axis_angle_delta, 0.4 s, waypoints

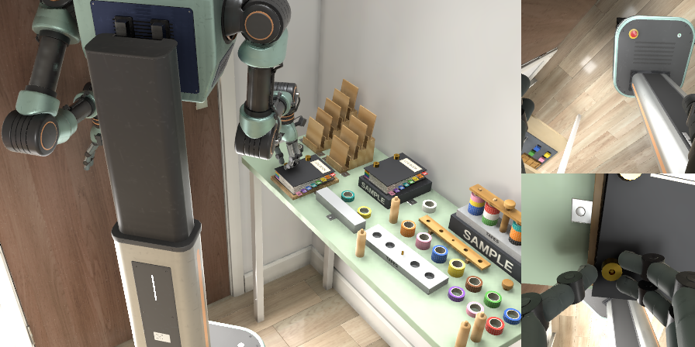R 388 -216 61, -4 -4 -100, -55 -83 5, 17, tips 0 -18 146, 12 17 146, -12 14 145. L 140 243 138, -1 1 -100, -2 -100 -1, 126, tips 0 75 145, 12 -74 147, -12 -74 147. Base. Camera -1226 -571 1206, 78 21 -58, 25 -97 -2

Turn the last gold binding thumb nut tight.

right position: -0.1 0.1 0.0; rotation: 0.00 -0.01 1.00 18.0; gripper: 1.8; thumb: 0.0 0.0 0.0; index: 0.0 0.0 0.0; middle: 0.0 0.2 0.0
left position: 0.0 0.0 0.0
base: 0.0 0.0 0.0
